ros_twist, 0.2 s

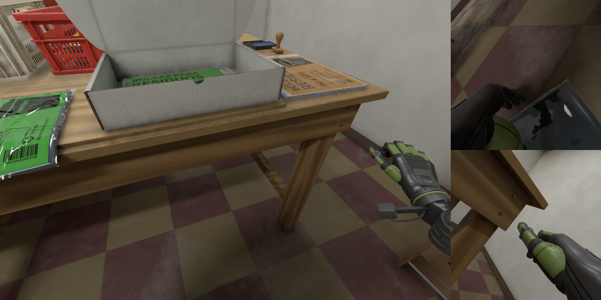R 545 -339 612, 74 0 -68, 68 0 74, 0, tips 64 96 80, 23 80 105, 4 84 111, -13 78 106, -31 68 91. L 131 412 36, -8 1 -100, -100 -5 8, 96, tips 15 12 123, 21 -105 124, 4 -106 126, -13 -107 122, -28 -104 102. Base. Head 10 40. Camera 102 14 991, 76 13 -64, 17 -99 0

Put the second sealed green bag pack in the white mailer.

right_twist: {linear: {x: 0.000, y: 0.000, z: 0.000}, angular: {x: 0.00, y: 0.00, z: 0.00}}
right_gripper: {position: 0.000}
right_thumb: {thumb_x: 0.000, thumb_y: 0.000, thumb_z: 0.000}
right_index: {index_x: 0.000, index_y: 0.000, index_z: 0.000}
right_middle: {middle_x: 0.000, middle_y: 0.000, middle_z: 0.000}
right_ring: {ring_x: 0.000, ring_y: 0.000, ring_z: 0.000}
right_little: {little_x: 0.000, little_y: 0.000, little_z: 0.000}
left_twist: {linear: {x: 0.001, y: -0.005, z: -0.029}, angular: {x: 0.00, y: 0.00, z: 0.00}}
left_gripper: {position: 0.096}
left_thumb: {thumb_x: 0.000, thumb_y: 0.000, thumb_z: 0.000}
left_index: {index_x: 0.000, index_y: 0.000, index_z: 0.000}
left_middle: {middle_x: 0.000, middle_y: 0.000, middle_z: 0.000}
left_ring: {ring_x: 0.000, ring_y: 0.000, ring_z: 0.000}
left_little: {little_x: 0.000, little_y: 0.000, little_z: 0.000}
cmd_vel: {linear: {x: 0.000, y: 0.000}, angular: {z: 0.00}}
head: {pan: 0.00, tilt: 0.00}
